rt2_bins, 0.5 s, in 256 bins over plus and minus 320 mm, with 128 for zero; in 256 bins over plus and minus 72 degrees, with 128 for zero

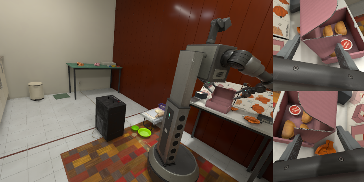R 560 -11 187, -20 72 -66, 65 60 46, 80. L 476 171 184, 39 -74 -55, -88 -12 -46, 80. Base. Camera -814 -879 514, 29 90 -31, 96 -26 12

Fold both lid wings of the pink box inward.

0 128 128 128 128 128 128 70 128 128 128 128 128 128 69 128 128 128
